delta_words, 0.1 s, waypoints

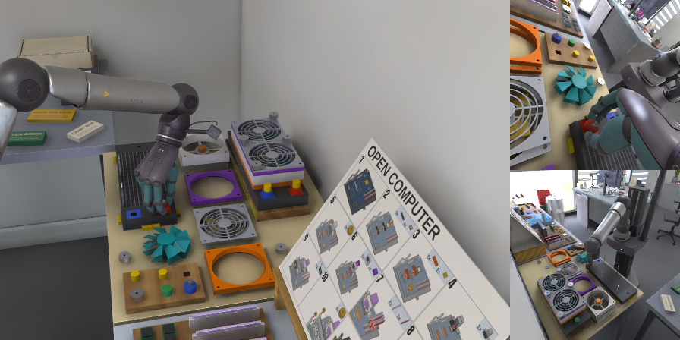R -186 803 1093, 1 100 0, -48 0 -88, 18, tips 15 29 124, 24 62 125, 6 62 125, -10 43 56, -22 42 51. Base. Camera 848, 1 54 84, 100 -2 0

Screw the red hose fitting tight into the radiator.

R right 0 cw 16 close 15t500510498i499497499m500496498r500500500l501500501 B499500500
